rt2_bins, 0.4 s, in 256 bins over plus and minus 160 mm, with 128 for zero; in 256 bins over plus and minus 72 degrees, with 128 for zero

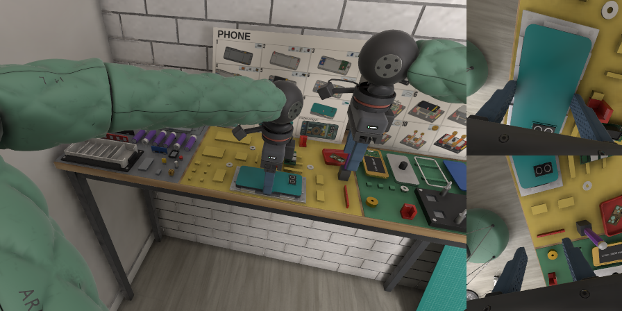R 699 218 134, 0 -1 -100, 100 2 0, 50. L 706 383 25, 0 0 -100, 100 3 0, 76. Camera 190 362 488, 77 17 -62, 24 -97 3

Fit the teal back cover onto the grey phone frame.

0 128 128 128 128 128 128 139 128 128 124 128 128 128 108
